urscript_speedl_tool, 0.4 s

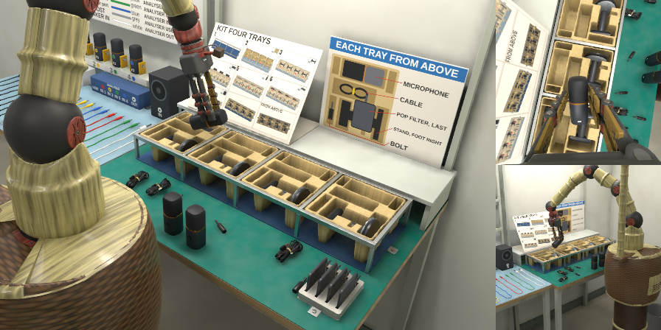R -82 620 1303, 28 95 -12, -40 0 -92, 44. Base. Camera 825, 2 52 85, 100 -4 0

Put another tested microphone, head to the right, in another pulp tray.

speedl(in_tool([0.194, -0.120, 0.078, -0.05, -0.76, 0.44]), a=5)
rq_move(188)
set_base([0.000, 0.000, 0.000])
